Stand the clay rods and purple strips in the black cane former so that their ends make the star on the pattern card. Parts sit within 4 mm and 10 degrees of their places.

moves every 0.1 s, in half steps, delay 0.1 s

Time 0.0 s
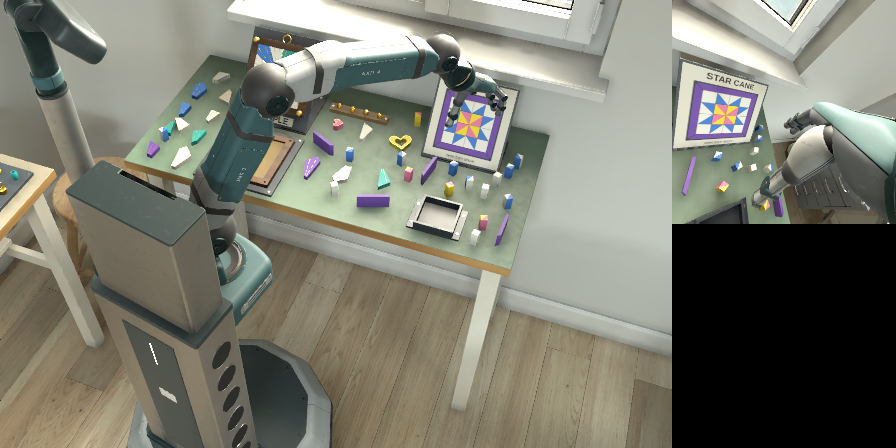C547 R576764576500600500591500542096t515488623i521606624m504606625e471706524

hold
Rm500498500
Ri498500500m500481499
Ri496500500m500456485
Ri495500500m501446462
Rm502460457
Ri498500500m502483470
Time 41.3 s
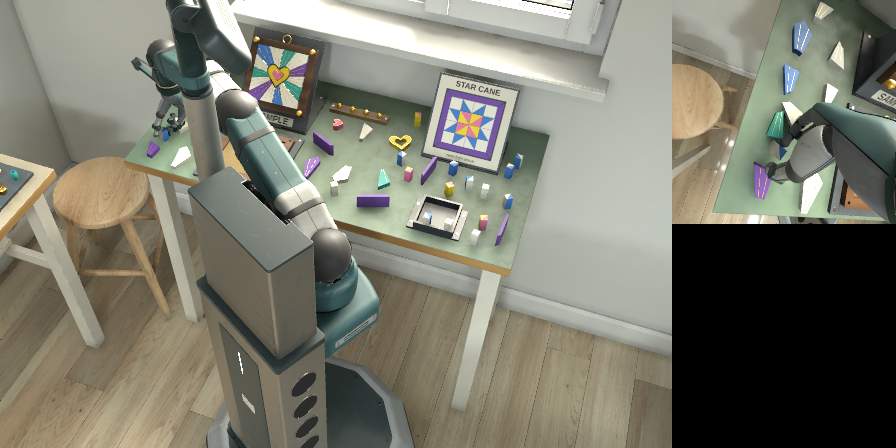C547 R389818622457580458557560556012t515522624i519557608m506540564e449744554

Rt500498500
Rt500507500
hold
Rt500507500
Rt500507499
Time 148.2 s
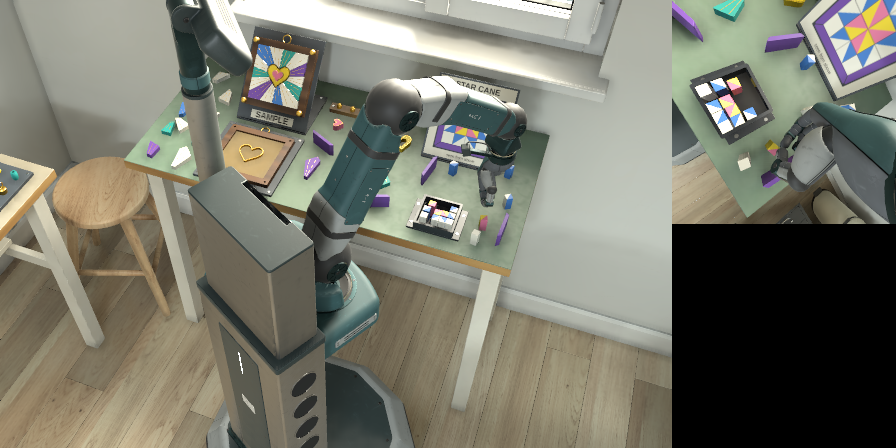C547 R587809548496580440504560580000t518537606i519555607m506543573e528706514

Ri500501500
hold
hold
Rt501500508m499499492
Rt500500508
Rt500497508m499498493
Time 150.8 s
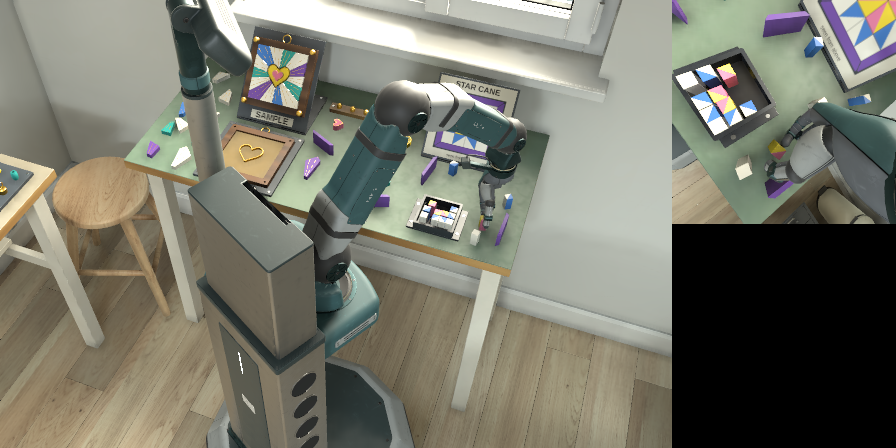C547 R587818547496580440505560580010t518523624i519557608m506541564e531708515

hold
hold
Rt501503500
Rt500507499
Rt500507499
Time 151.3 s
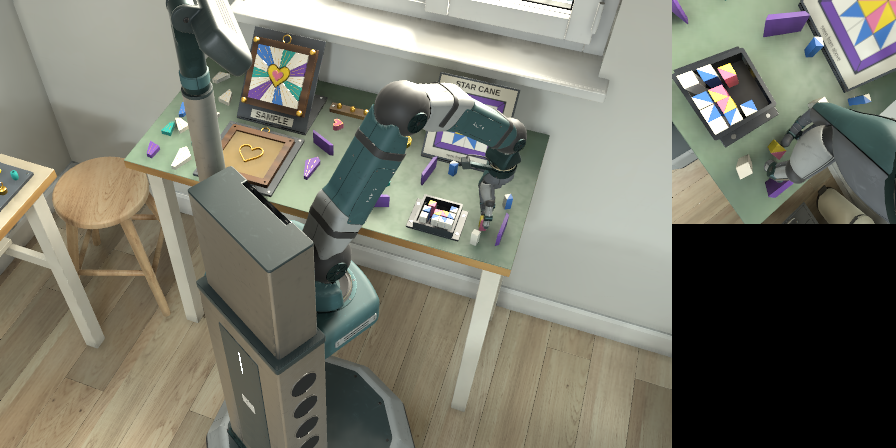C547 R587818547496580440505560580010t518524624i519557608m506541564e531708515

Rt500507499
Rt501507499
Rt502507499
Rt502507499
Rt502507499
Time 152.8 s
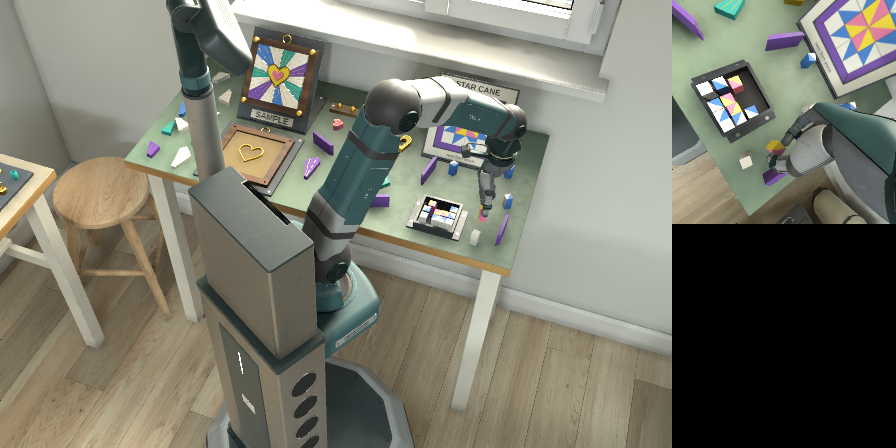C547 R585806548502580440498560580001t520534623i518559608m506541564e523704512

R422484526500424500500
R406496529500410500500
R400502529498404501500
R403502526498406501500
R419502521500418500500
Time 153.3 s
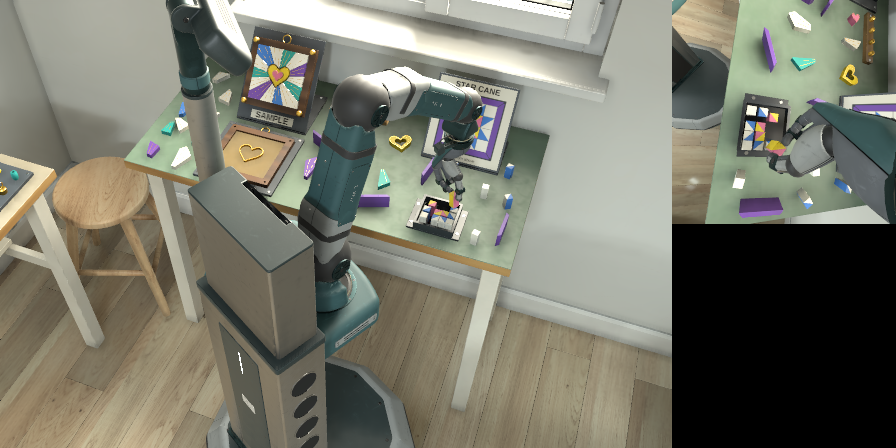C547 R564804556542580457444560557001t520534623i518559608m506541564e508699507

R433504514500434500500
R456504510498456501500
R476504506498476501500
R491504504500490500500
hold
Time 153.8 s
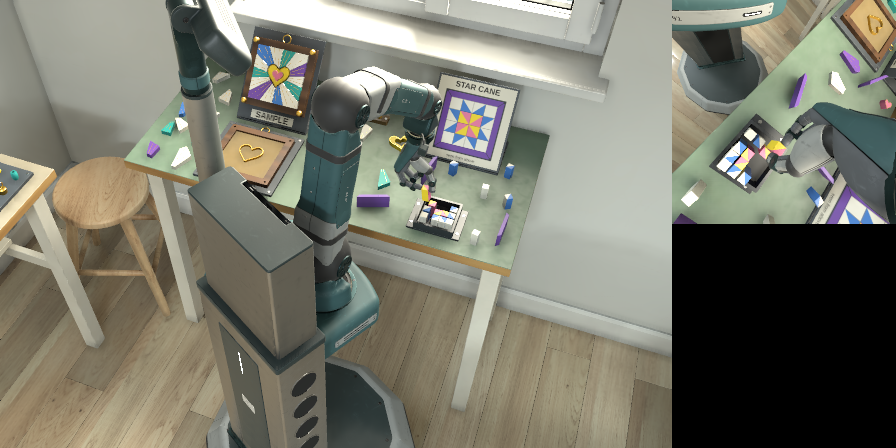C547 R553804560556580479425560528001t520534623i518559608m506541564e503698504

R500500500
hold
hold
R500504500
R500508500
R500518498500498500500
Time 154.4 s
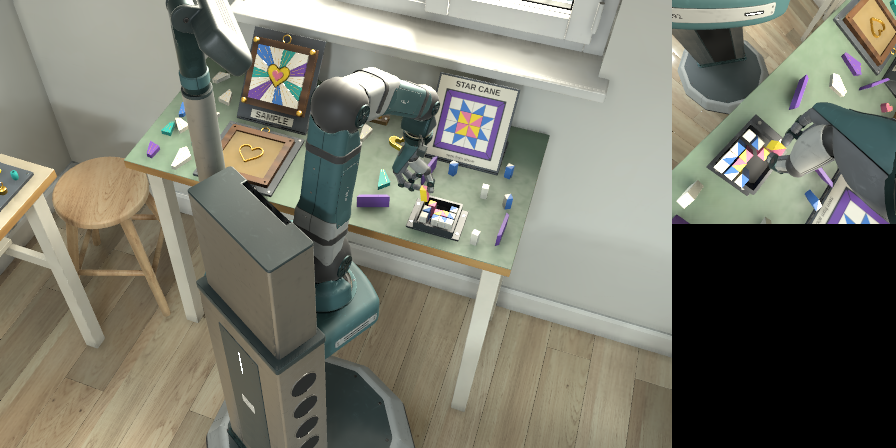C547 R552805560557580480425560528001t520534623i518559608m506541564e503698505

R502524499
R507524498
R511518497
R514512493502500499500
R516512494
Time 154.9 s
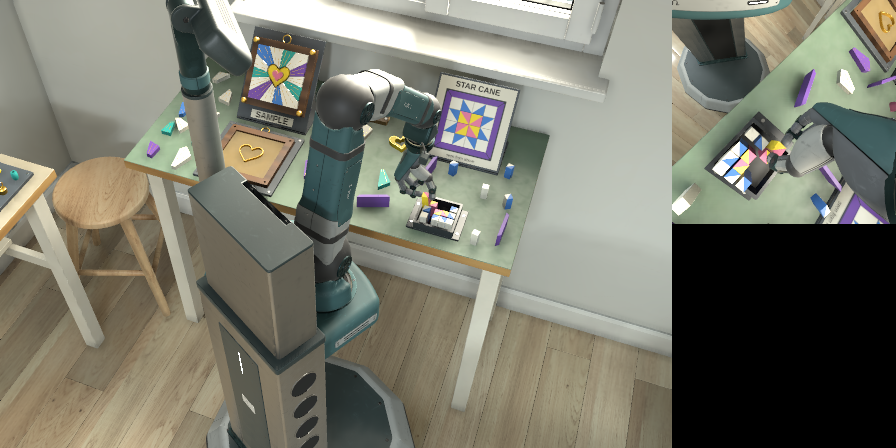C547 R554811559557580480425560527001t520534623i518559608m506541564e506699507

R523510491500500500500
R527506490
R527502490
R523500491
hold
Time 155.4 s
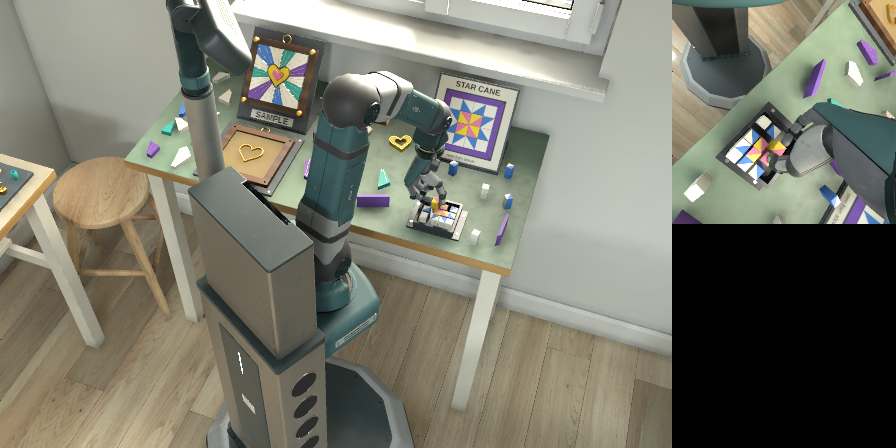C547 R560812557557580480425560527001t520534623i518559608m506541564e508699508

hold
R491500504
R480502507
R475508508
R478512507
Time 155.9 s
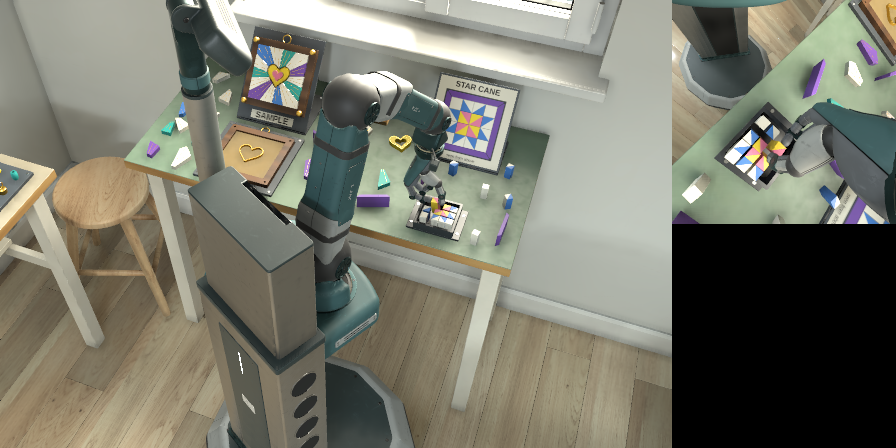C547 R558813558557580481425560527001t520534623i518559608m506541564e508699508

R487514503
R496512501
R500508502
R500506502
hold
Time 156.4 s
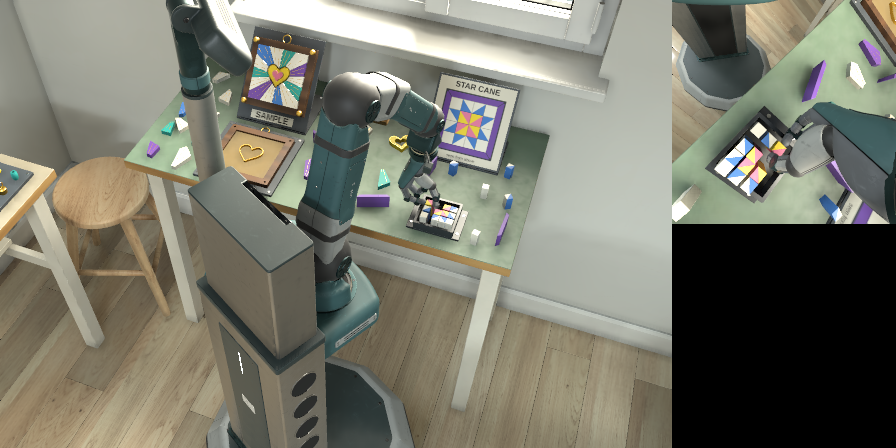C547 R556815559557580480425560527001t520534623i518559608m506541564e508700510

hold
hold
Rt503494501i500499500
Rt502492501i500499500
Rt502492501i500501500
Rt500492501i500501500
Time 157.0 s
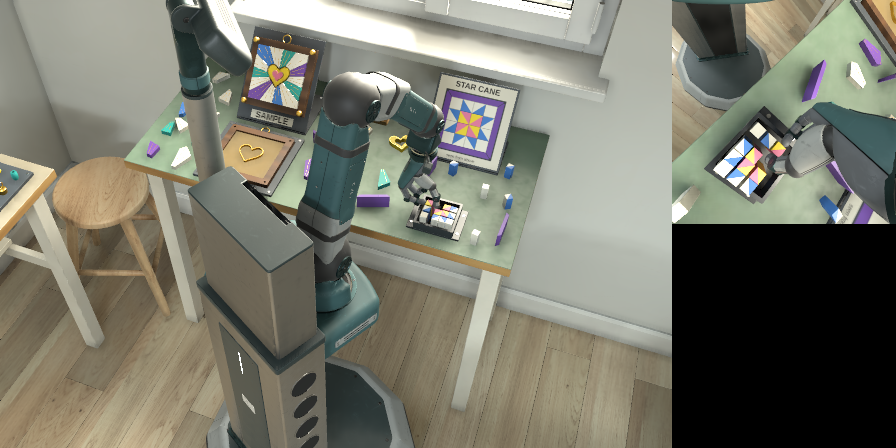C547 R556816558557580480425560527005t522529624i518558608m506541564e508700510

Rt499493501
Rt498493501
Rt498495500
Rt498497500
hold
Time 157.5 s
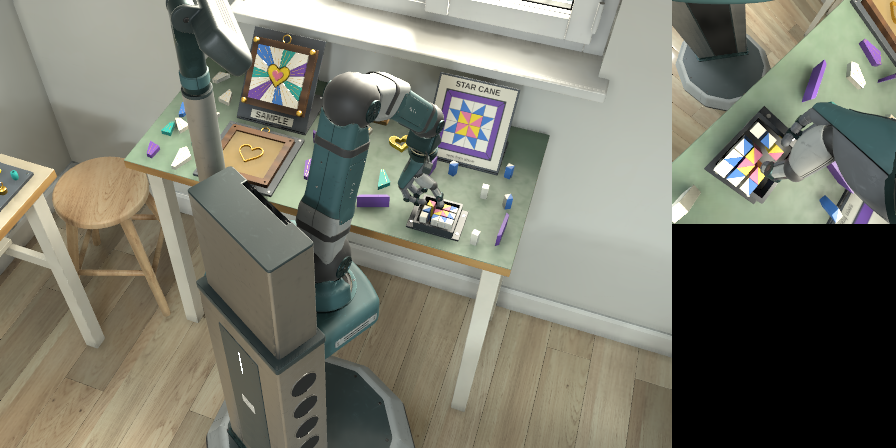C547 R556816558557580480425560527016t520519625i518559608m506541564e508700510

hold
R500496500
R500490500
R498476500t499496500
R498464501t498495500
R498462500t497495500
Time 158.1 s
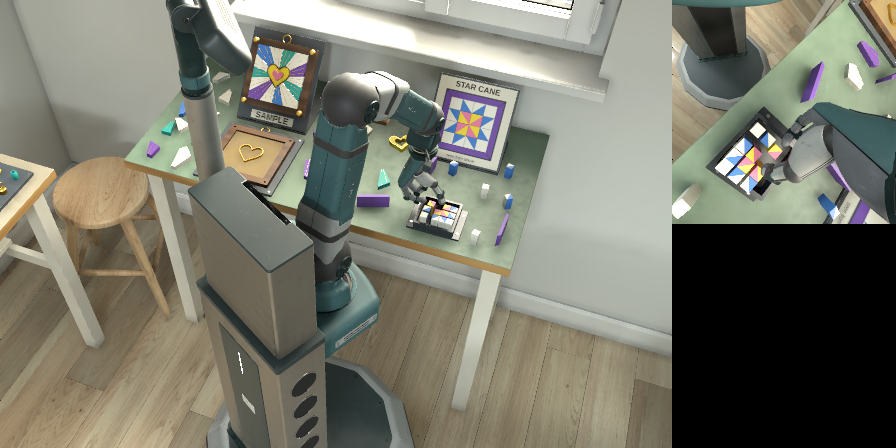C547 R556812558557580481425560527019t519516625i518559608m506541564e506699507

R500470500498500501500t498496500
R500484500t498496500
Rt499496499
hold
Rt499497499
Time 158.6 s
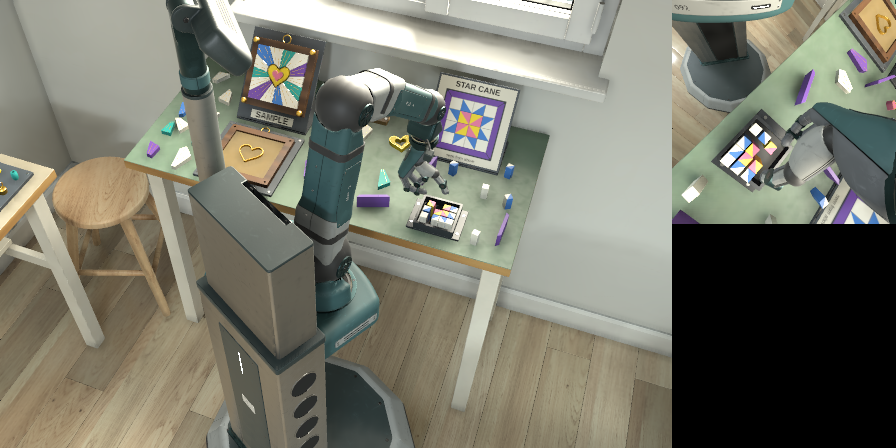C547 R555807559557580480425560527025t516509625i518559608m506541564e505698506

hold
hold
R509500504500510500500t501502497i500498500m501503510
R522500510500524500500t501508489
R543502517500546500500t501508484
R560502523500566500500t500507486
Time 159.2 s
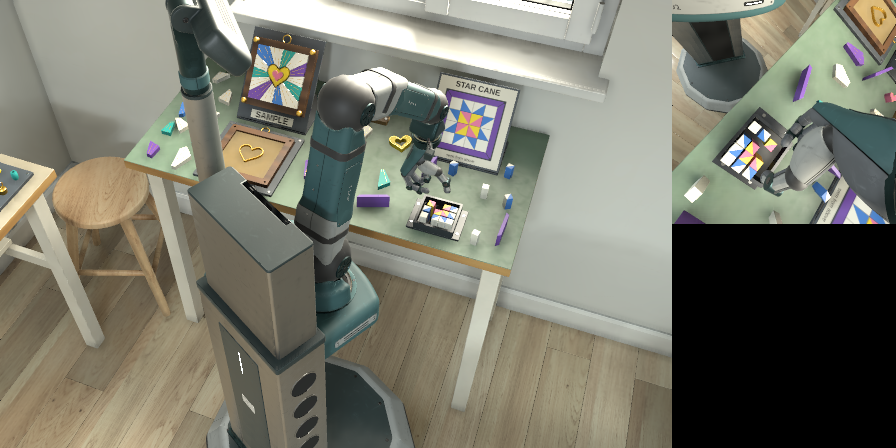C547 R558807560554580473428560535022t516514617i518557608m507543573e508700509

R577502529500582500500t500507493
R589500532500592498500t501509498
R593502531500598498500t501512499
R594502529500600498500t501513499
R594502527500602498500t500511500
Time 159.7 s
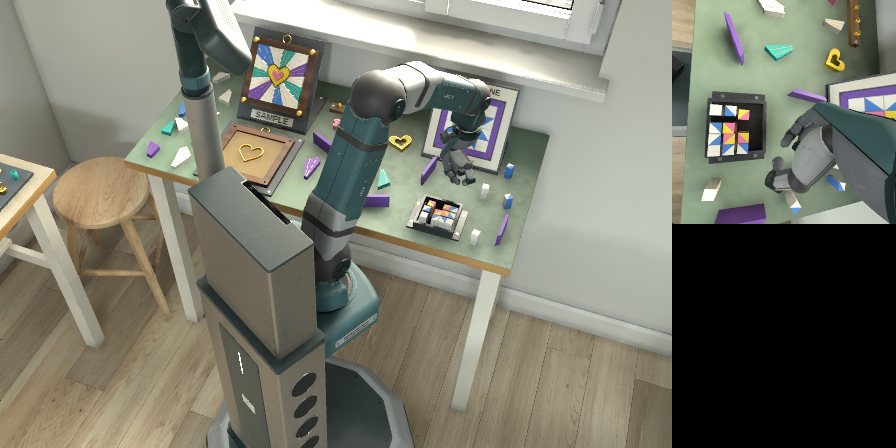C547 R578807566518580442475560576008t517528607i519557608m507543574e525708521

R594502527500600498500t500501499i501496498
R589502530500592498500t500499500i500499500
R584500537500582498500t501501500
R573502553500562498500t500503500
R562504567500540498500t500502499i500500499
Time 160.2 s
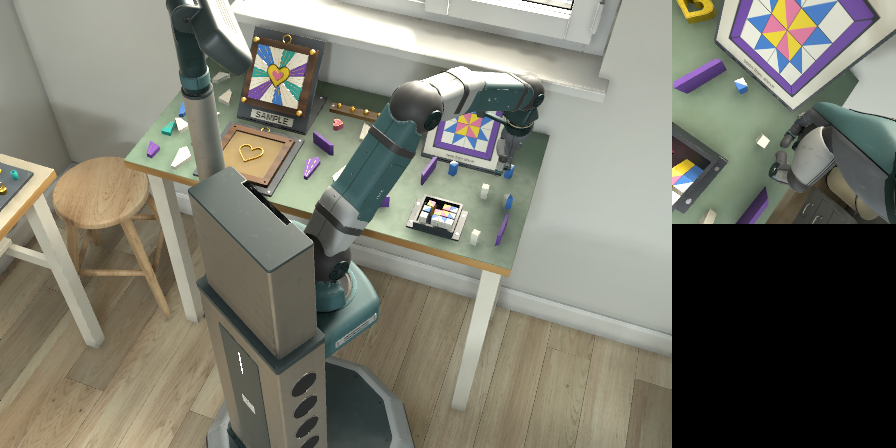C547 R600808574470579447539561569001t518534607i519556608m507543574e543722529

R544508571500518498500t500505497i501495497m500500498
R530510563t500502500i500501500m499500500
R514510543502498499500
R507508522
R502504509m500500501
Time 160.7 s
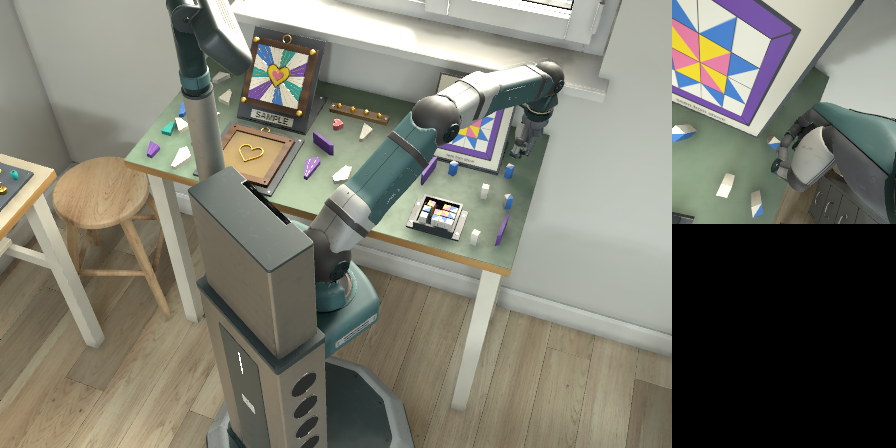C547 R609810588464580451547560564000t518537606i519556607m506543573e549734537

hold
hold
hold
Rt501498506m499496495
Rt501500508m499499492
Rt500499508m500499492
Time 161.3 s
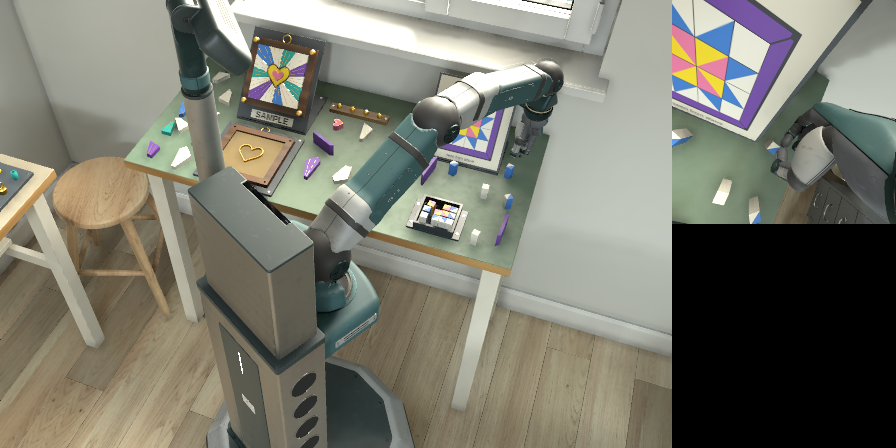C547 R609810590465580451547560565000t518536610i519557608m506541572e549735538

Rt499495507m500499494
Rt498492506
Rt498493505
Rt499495504
Rt499497503
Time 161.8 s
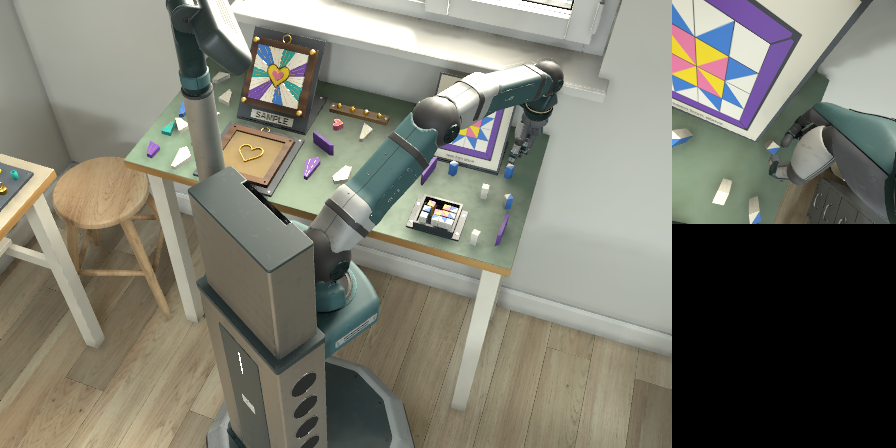C547 R609810590465580451547560565007t516527621i519557608m505540564e549735538

Rt499498502
Rt499498501
Rt500498501
Rt500498501
R500502500t501500500
R500508500t501500500
R500516498
R500526498500500500500
R500532500t501500500
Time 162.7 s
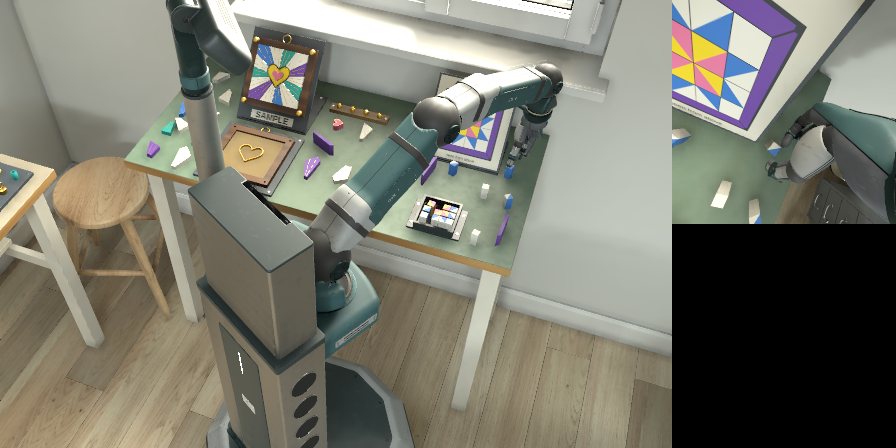C547 R609813589465580451547560565009t517524623i519557608m505540564e550736538

R500528500
R499518498
R499508496
R499502496t501500500
hold
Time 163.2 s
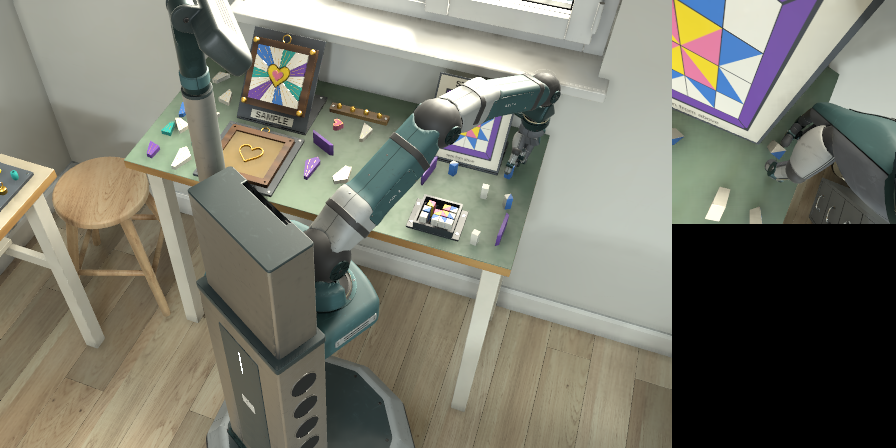C547 R609818589465580451547560565009t517524623i519557608m505540564e550737538

hold
hold
Rt501504500
Rt500507499
Rt500507499
Rt500507499
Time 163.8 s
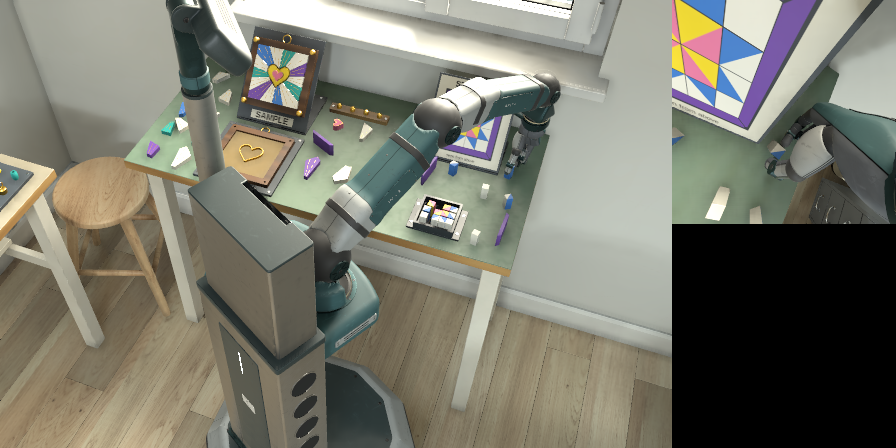C547 R609818589465580451547560565005t518529623i519557608m505540564e550737538

Rt502507499
Rt502507499
Rt502507499
Rt502507499
hold
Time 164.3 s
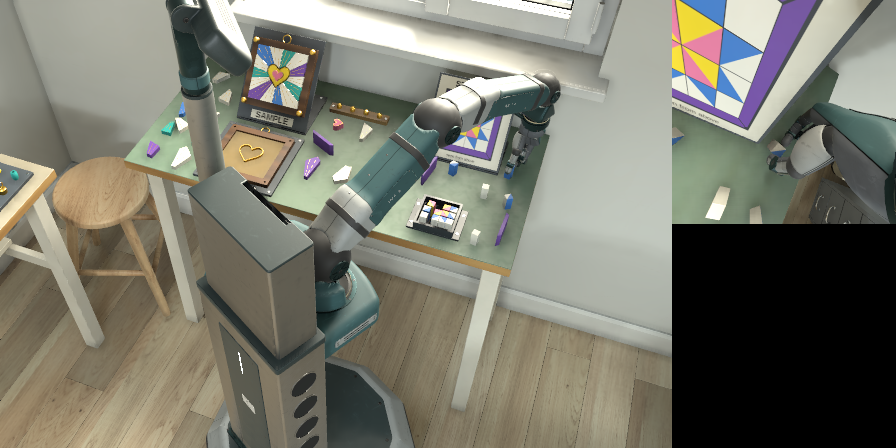C547 R609818589465580451547560565002t519532623i519558608m505540564e550737538

hold
R500498500
R500492500
R500478500
R499462498
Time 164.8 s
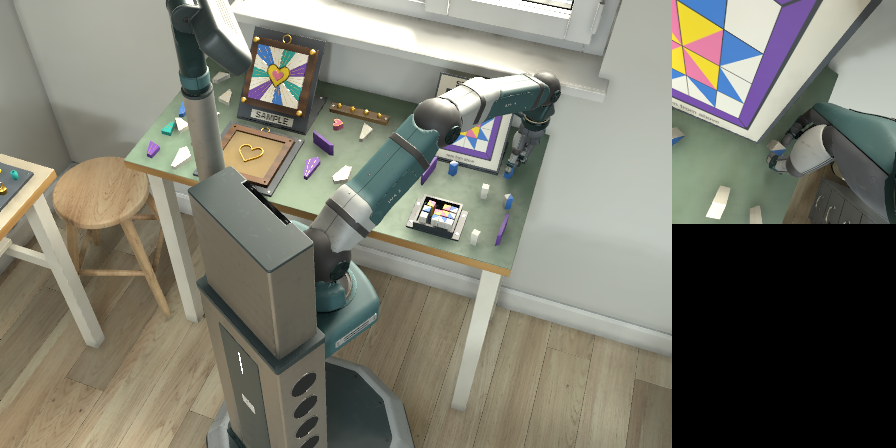C547 R609816589465580451547560565001t520534623i518559609m505540564e550736538

R499448487500502500500
R502444474500504500500
R500454449500504500500
R497468429
R478482422500486502500
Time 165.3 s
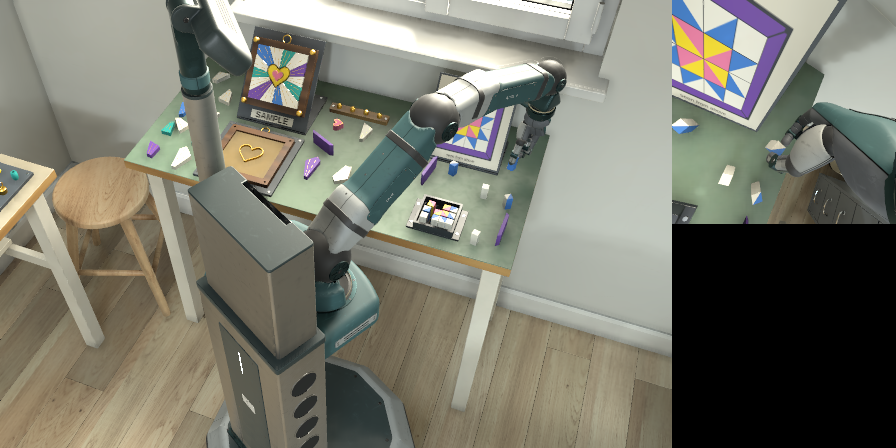C547 R608805581464580452549560564001t520534623i518559609m505540564e546726531

R458494430500466502500
R431500452500440500500
R411500470500418500500
R396500481500404500500
R389500483498400501500
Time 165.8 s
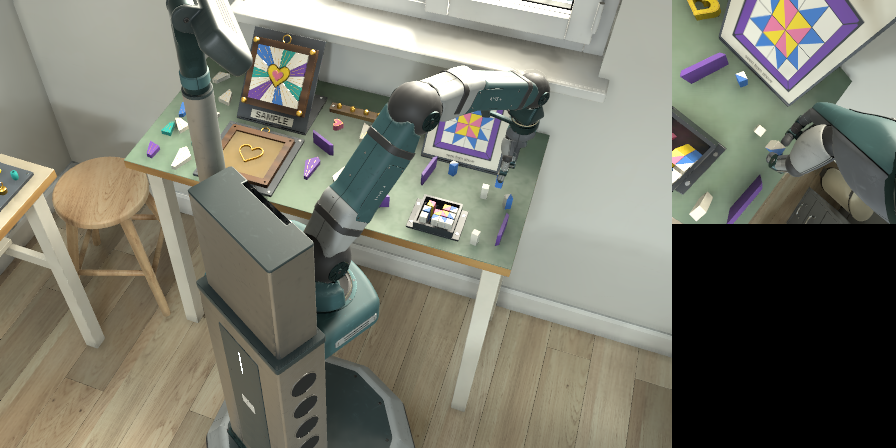C547 R596803568486580442521560578001t520534623i518559609m505540564e535714523

R385500480498398501500
R388500479498398501500
R388500477500400500500
R390502477500402500500
R404502479498414501500
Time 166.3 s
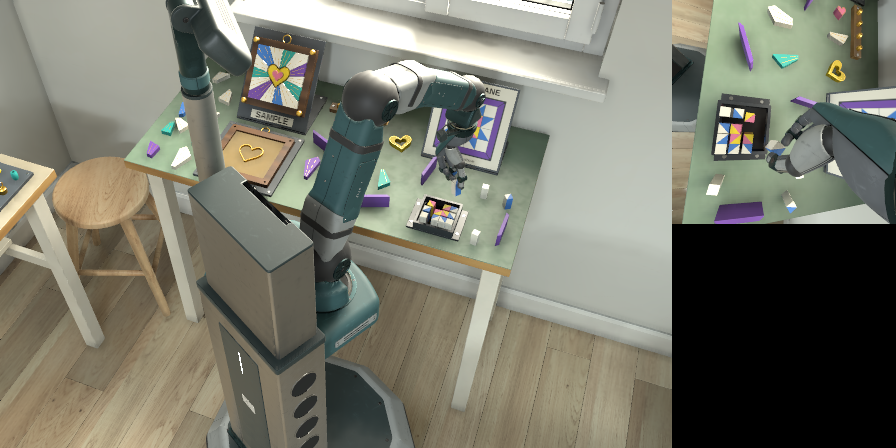C547 R566804563542580457446560559001t520534623i518559609m505540564e510700511

R424504481498430501500
R450504488498454501500
R471502493500474500500
R488502497500488500500
hold
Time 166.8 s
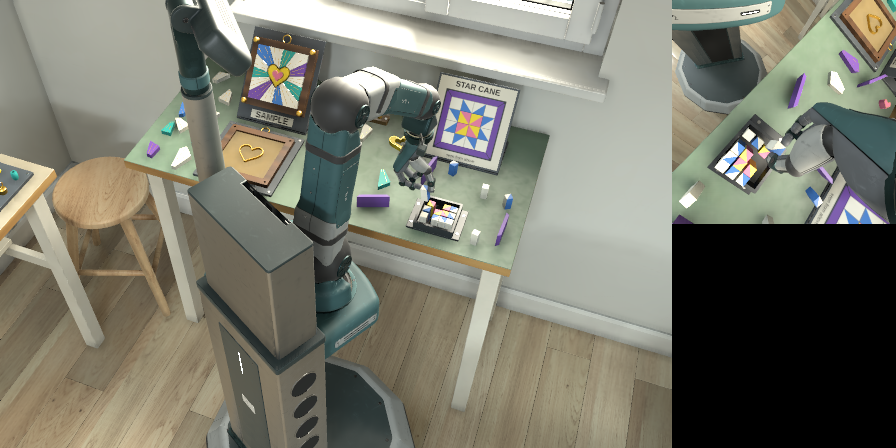C547 R552805560557580480425560528001t520534623i518559609m505540564e503698504

R500500500498500501500
hold
hold
R500502500
R498508500502500499500
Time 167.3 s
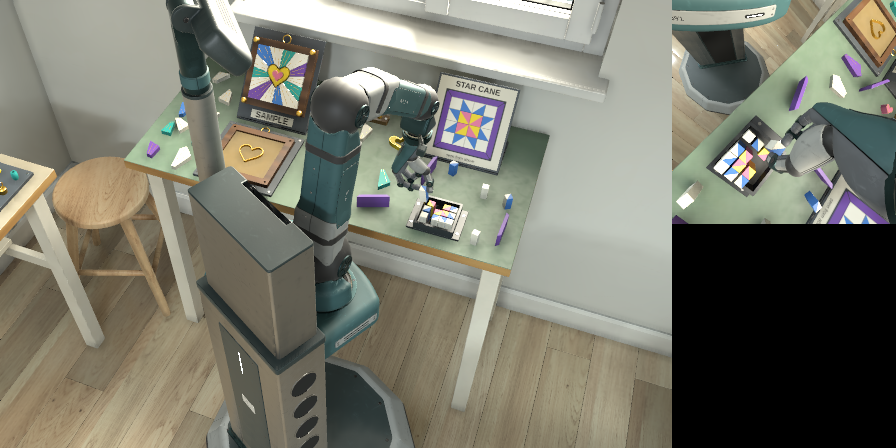C547 R552805560557580480425560527001t520534623i518559609m505540564e503698504

R498516500502498499500
R498522500
R504522499
R509518496
R512512495
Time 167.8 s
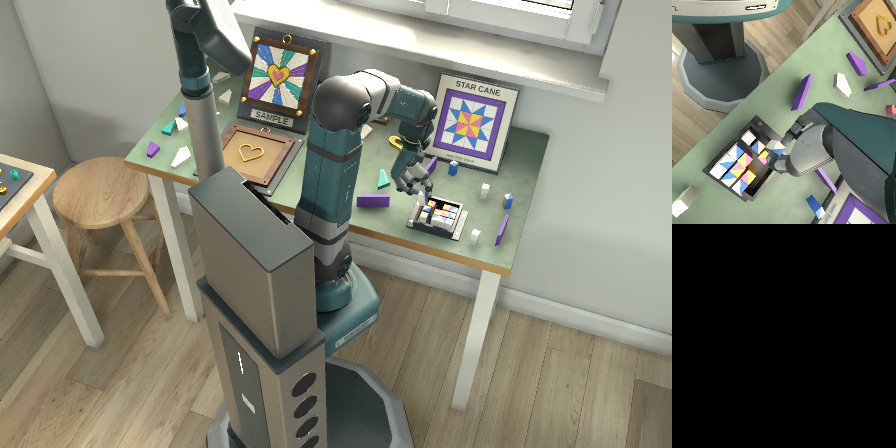C547 R552809560557580481425560527001t520534623i518559609m505540564e505698506

R514508495
R518508494
R518510492
R516506494
R511502497
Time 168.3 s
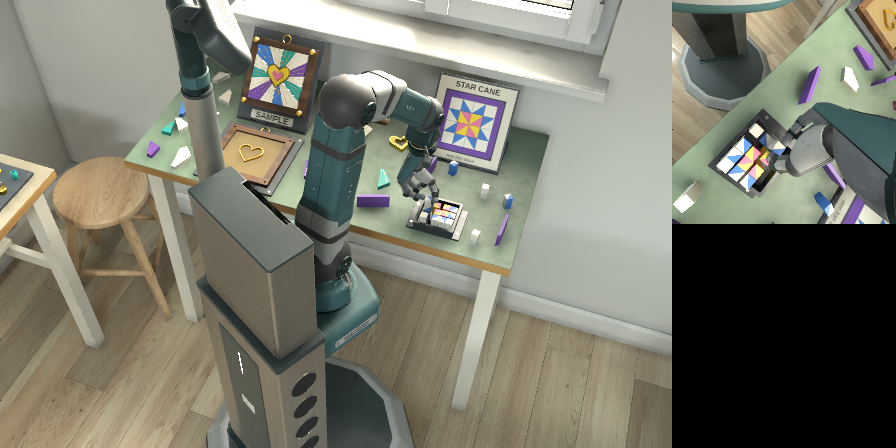C547 R556812558557580481425560527001t520534623i518559609m505540564e506699507

R502500500
R493500502
R486500505
R484502506
R488508505
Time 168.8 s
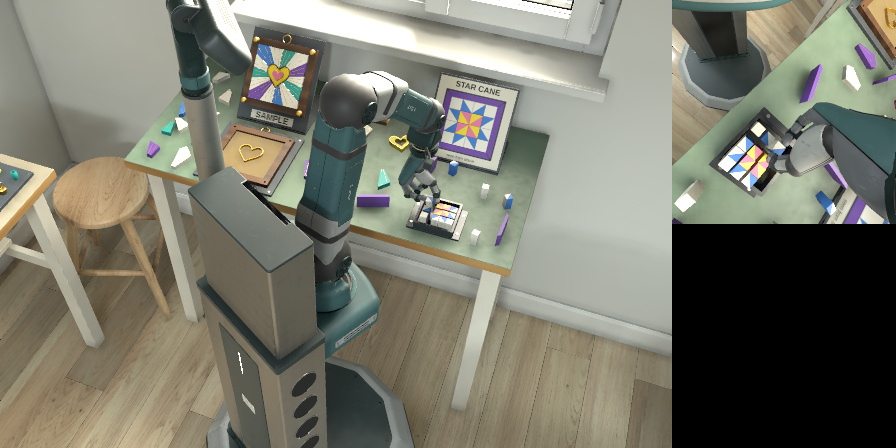C547 R555812558557580481425560527001t520534623i518559609m505540564e506699508

R493514502
R498514501
R500512500
R500508500
R500506500
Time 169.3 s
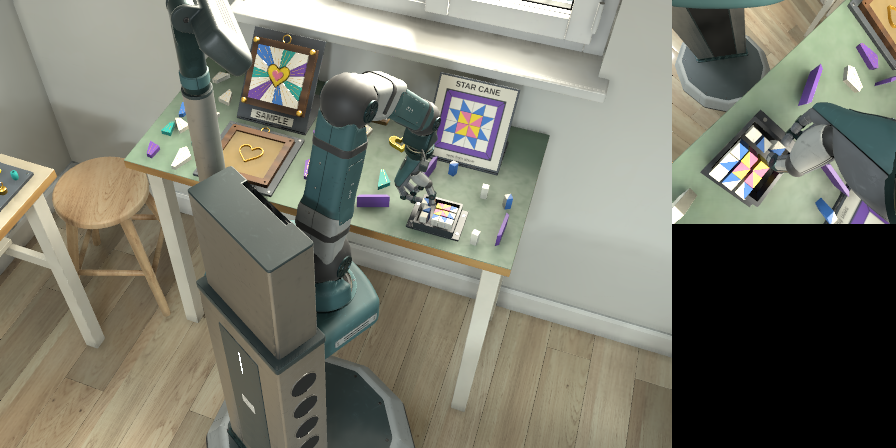C547 R554815559557580481425560527001t520534623i518559609m505540564e507699509

hold
hold
hold
Rt500497500
hold
hold
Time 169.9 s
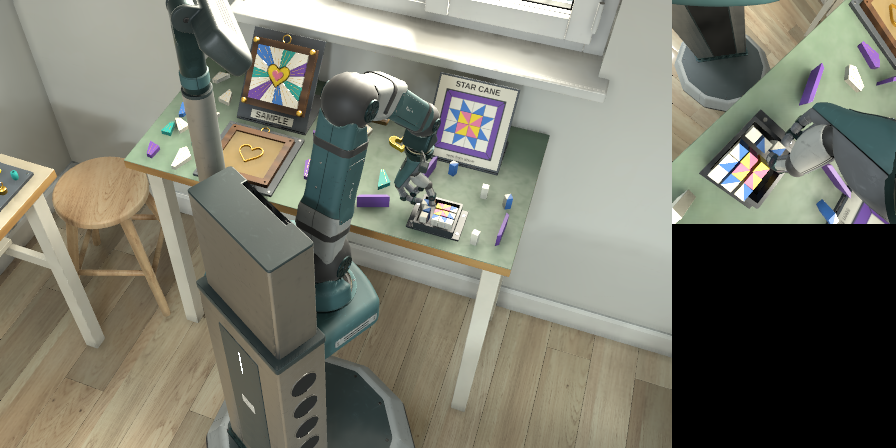C547 R554815559557580481425560527001t520533623i518558608m505540564e507699510

Rt500499500
Rt500499500
Rt499499500
Rt498500500
hold
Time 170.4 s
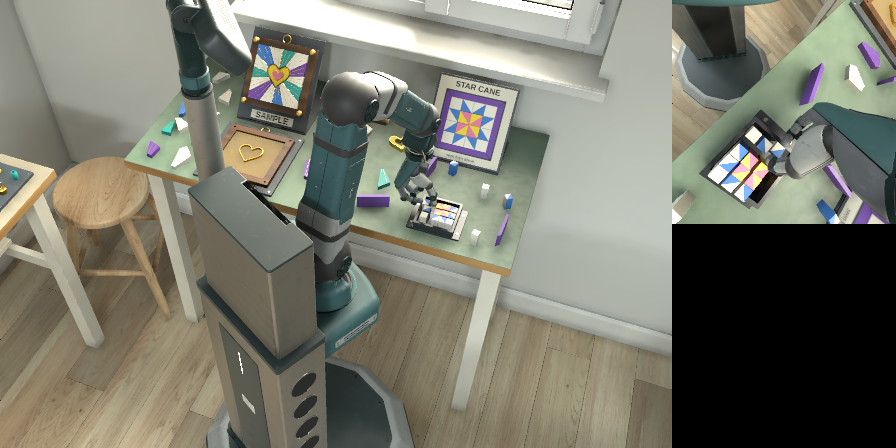C547 R554816559557580481425560527004t520530624i519557608m505540564e507699510

Rt499500500
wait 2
R500498500
R500494500
R498486500
R500478500
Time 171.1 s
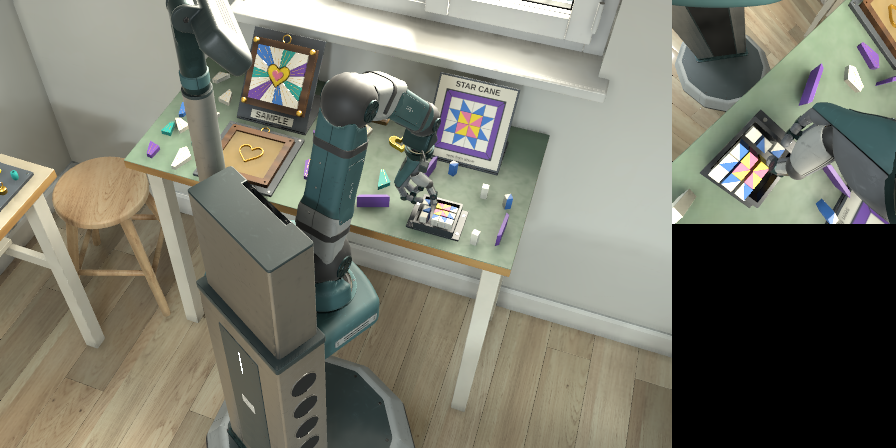C547 R554815559557580481425560527004t518530624i519557608m505540564e507699509

R505470503
R517466508
R537470515498500501500
R560480525
R580492534
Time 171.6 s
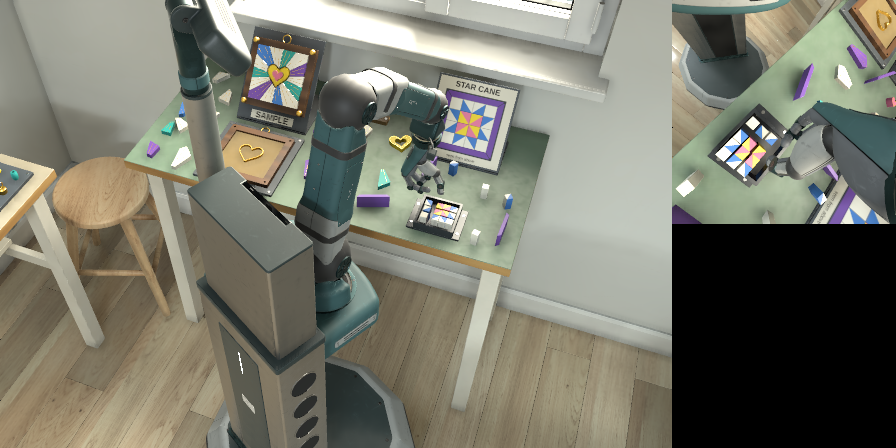C547 R559807561557580480425560526004t518530623i519557608m505540564e507699508

R594500537500498500500
R598506538
R596510538
R579512532
R558512525
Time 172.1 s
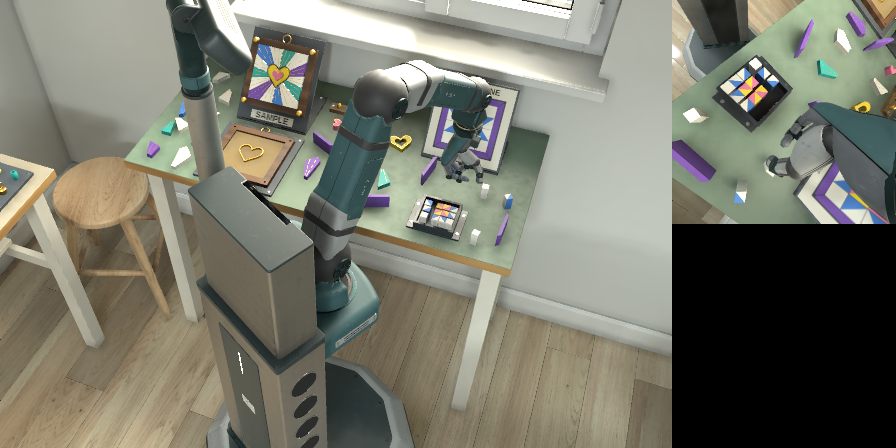C547 R583808571556580480424560525004t518530623i519557608m505540564e521706520

R535512515
R517510506
R506504501
hold
hold
Rt500497500
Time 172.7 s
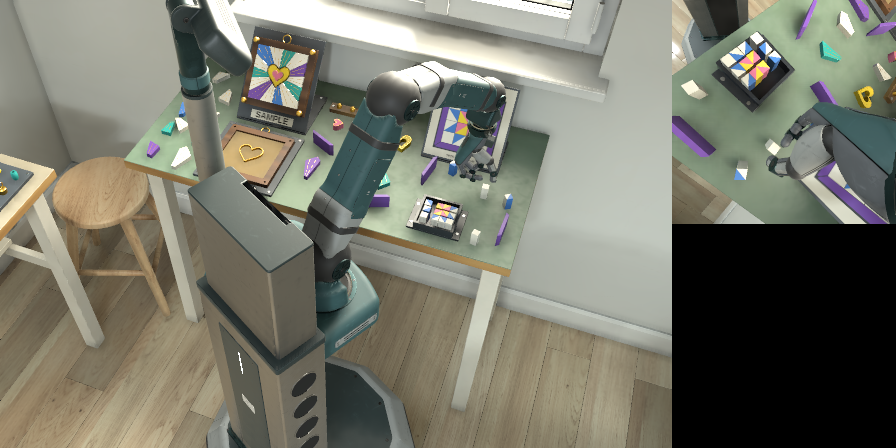C547 R589810573557580481424560526004t518529624i519557608m505540564e527710524

R500500500
Rt500497500
Rt500497500
Rt500497500
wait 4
R500508500
R502516500
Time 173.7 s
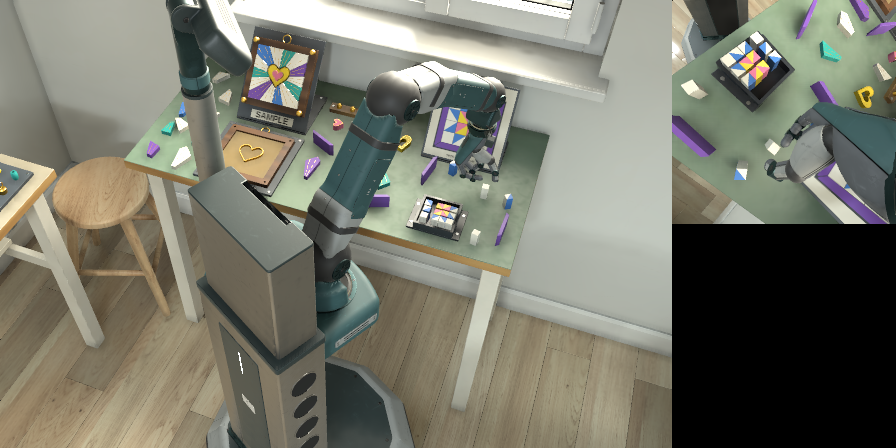C547 R590810573557580481424560526009t518524624i519557608m505540564e527710524

R502528500
R502532500
R502528500
R502518499
R504508499
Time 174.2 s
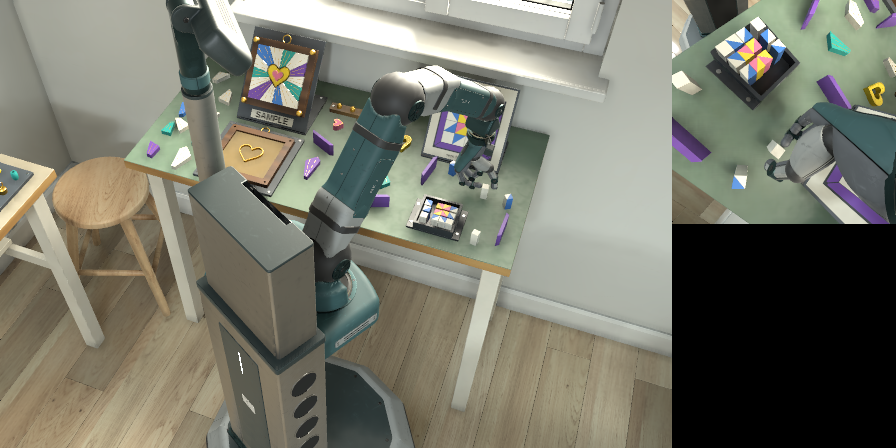C547 R590817573557580481424560526009t518524624i519557608m505540564e530712526

hold
R502500499
hold
hold
hold
Rt500497500
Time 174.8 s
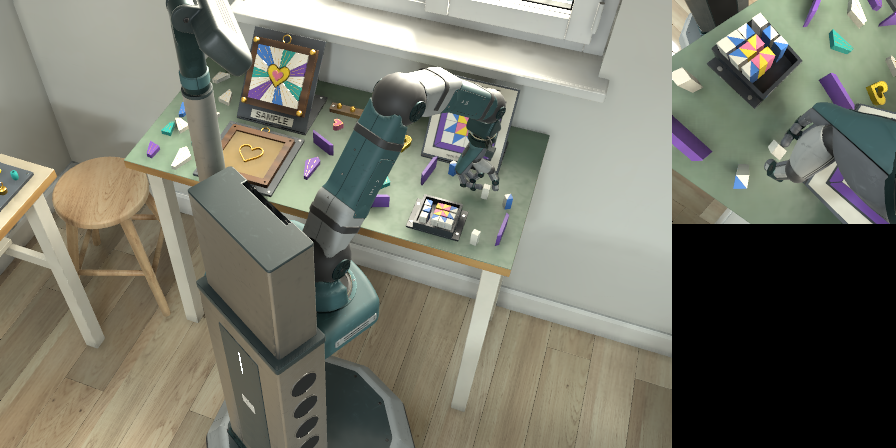C547 R591818573557580481424560526010t518524624i519557608m505540564e530712526

Rt500507499
hold
hold
Rt500507499
Rt502507499
hold
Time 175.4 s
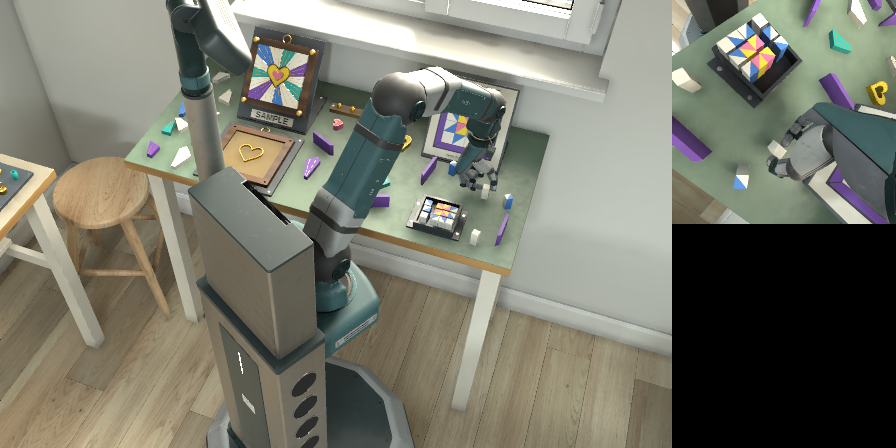C547 R591818573557580481424560526003t518531623i519557608m505540564e530712526

Rt501505499
Rt501504499
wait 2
R500498500
R500494500
R500482500
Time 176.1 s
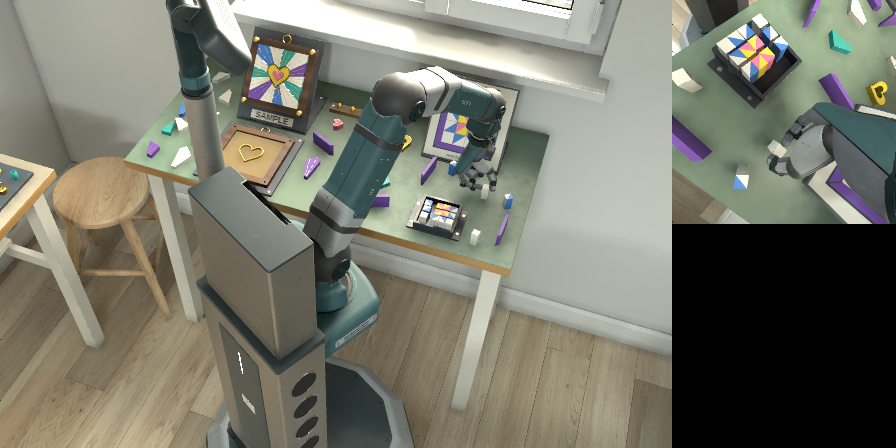C547 R591818573557580481424560525002t519532623i518558608m505540564e530712526

R500470500
R497456497
R491448494
R479452485
R464464472
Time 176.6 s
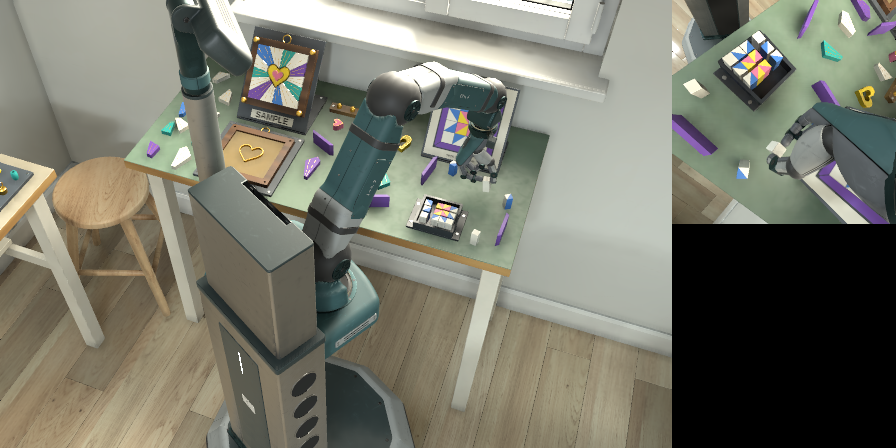C547 R589807572557580481424560526002t519532623i518558608m505540564e525708522

R444478459500502500500
R430490450
R432500450500504500500
R443504457
R464504472
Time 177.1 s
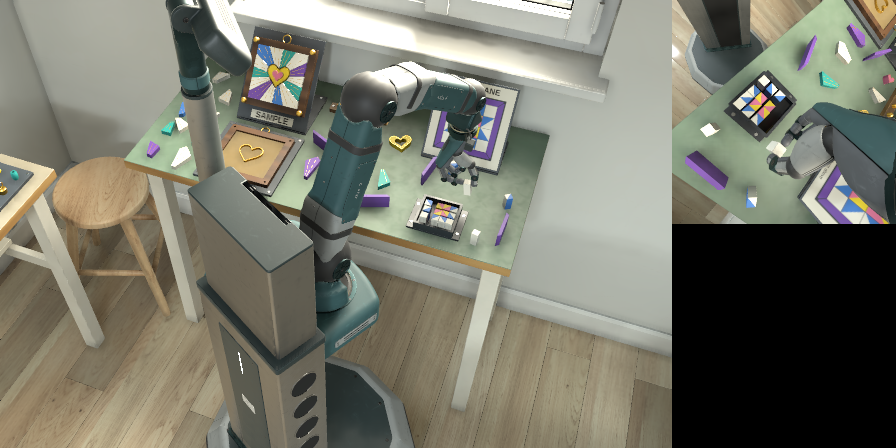C547 R574804561557580480425561527002t519532623i518558608m505540564e513701511

R479502485
R491502494
hold
hold
hold
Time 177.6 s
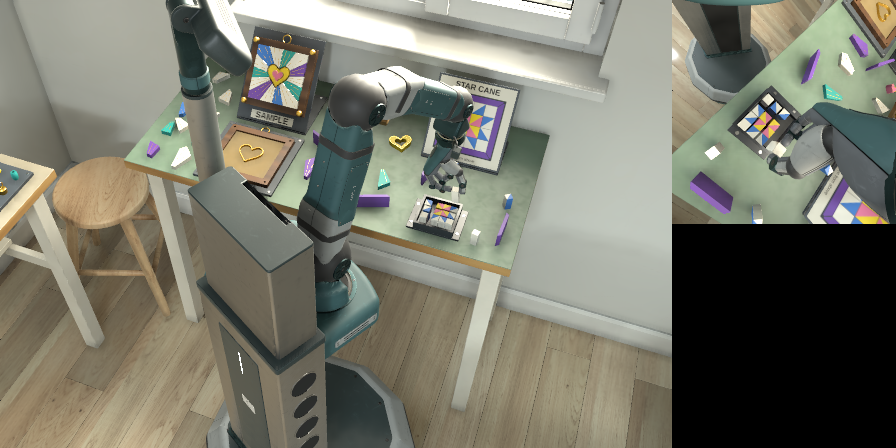C547 R570804558557580480425560527002t519532623i518558608m505540564e511700509

hold
R500502500
R500506500
R500516500
R500524498500498498500
R500528498
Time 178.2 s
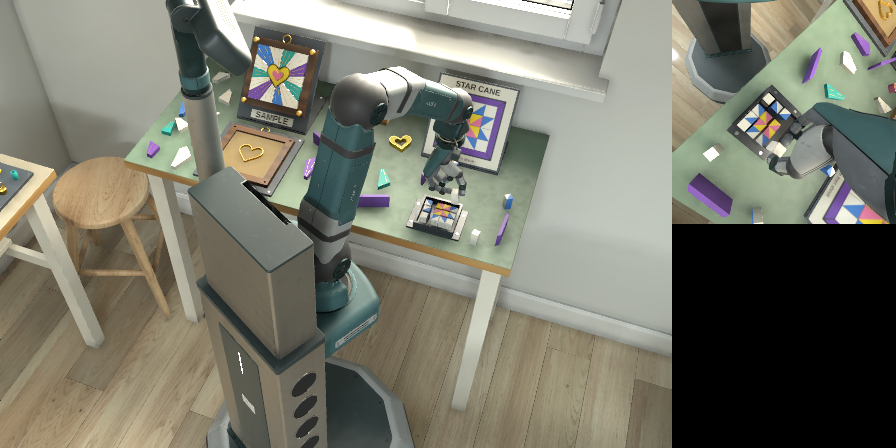C547 R570808558557580480425560527002t519532623i518558608m505540564e512700510

R500528500
R500530500500500500500
R498528500
R500520500
R500512500
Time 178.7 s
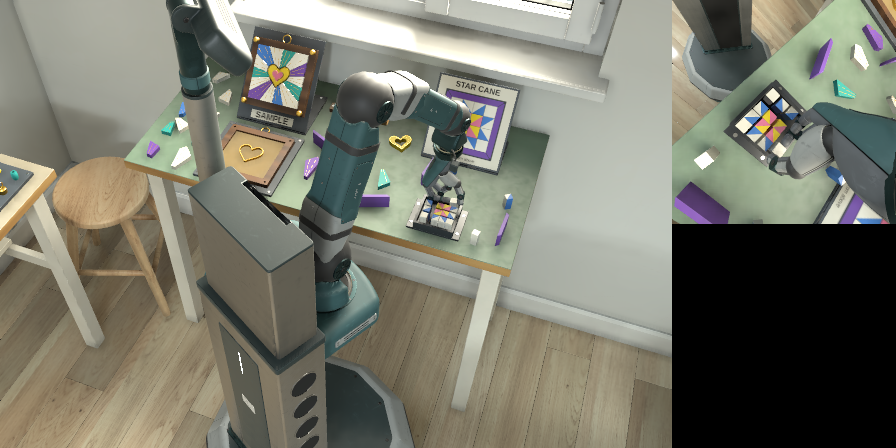C547 R570814558557580481425560527002t519532623i518558608m505540564e514702513

R500506500
R500504500
hold
hold
hold
Rt503493501i500499500
